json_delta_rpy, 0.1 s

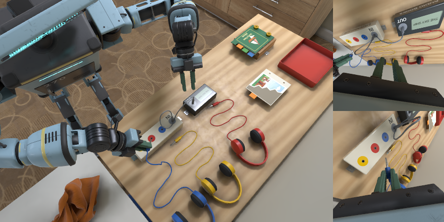R 572 132 125, 22 61 -76, 20 74 64, 13. L 477 387 196, 54 -21 -82, 36 93 0, 25. Base. Camera 874 49 902, -43 25 -86, 54 84 -3

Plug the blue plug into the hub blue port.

{"right": {"position": {"x": -9.7, "y": 6.7, "z": 0.9}, "rotation": {"roll": -1.9, "pitch": -7.0, "yaw": 5.0}, "grip": 0.00}}
